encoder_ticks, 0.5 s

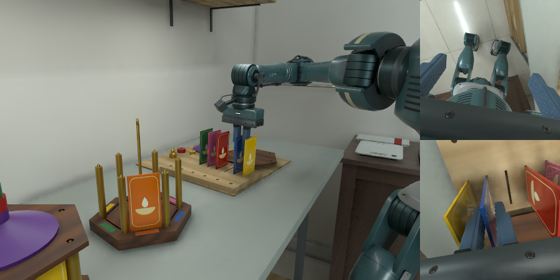R joints 97 110 -99 130 -95 90 -3, 254 -450 93, 1 -3 -100, 39 -92 3, 15. L joints 154 11 -113 78 -29 100 -121, 352 26 451, 0 0 -100, 0 -100 0, 110. Torso joints 380. Base. Camera 750 254 345, -47 -84 -26, -87 49 1
3156,3300,924,3524,968,3077,2015,15,3798,2176,767,2931,1719,3190,671,110,380,0,0,2048

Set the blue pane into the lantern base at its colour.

3157,3300,926,3525,969,3079,2016,0,3798,2176,767,2932,1719,3190,671,110,380,0,0,2048
